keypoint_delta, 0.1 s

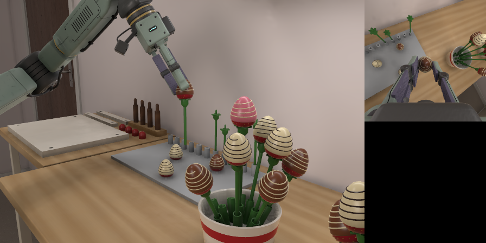R -6 102 763, 50 86 -11, 16 -22 -96, 31. Base. Camera 358, 0 24 97, 100 1 0

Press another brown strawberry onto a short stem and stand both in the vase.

R520505475500500471491496480 B500500500
